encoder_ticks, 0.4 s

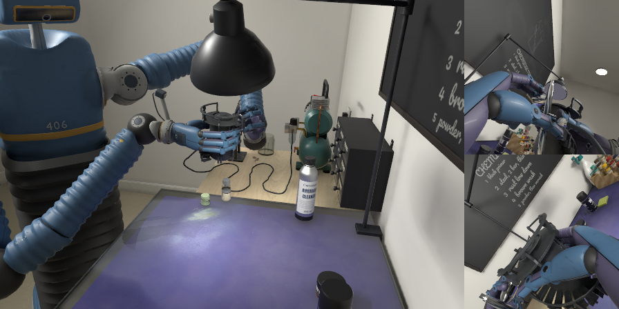R joints 55 -2 -66 121 -8 -66 146, 513 391 259, 14 99 6, 98 -13 -16, 70, tips 16 -2 144, 23 86 142, 6 79 143, -11 88 138. L joints 29 109 -59 129 -110 -73 -109, 463 439 250, 27 -94 19, -69 -33 -65, 60, tips 14 -9 145, 25 -82 142, 5 -85 143, -10 -36 57. Torso joints 241. Camera 1214 -58 510, -78 51 -37, 54 84 1
2677,2028,1292,3422,1956,1301,3705,70,16,-2,144,23,86,142,6,79,143,-11,88,138,2374,3290,1381,3515,798,1215,806,60,14,-9,145,25,-82,142,5,-85,143,-10,-36,57,241

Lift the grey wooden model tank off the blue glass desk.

2699,2023,1271,3406,1950,1298,3733,55,15,17,146,22,69,140,6,75,142,-11,82,137,2375,3288,1381,3516,799,1210,809,45,17,-46,144,20,-56,136,6,-58,135,-10,-36,57,241
